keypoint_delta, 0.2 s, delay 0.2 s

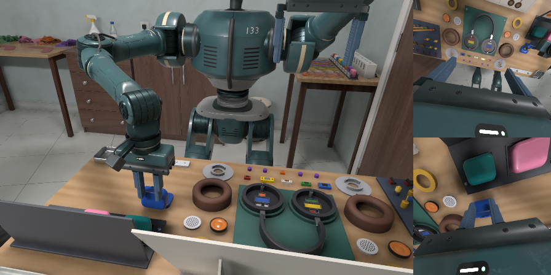R -123 400 487, 0 100 1, -98 0 22, 30. L 188 100 499, 0 100 0, -99 0 17, 110. Base. Camera 1268, 0 47 88, 100 -1 0

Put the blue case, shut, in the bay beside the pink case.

R506502532500501500500501500 L500500500
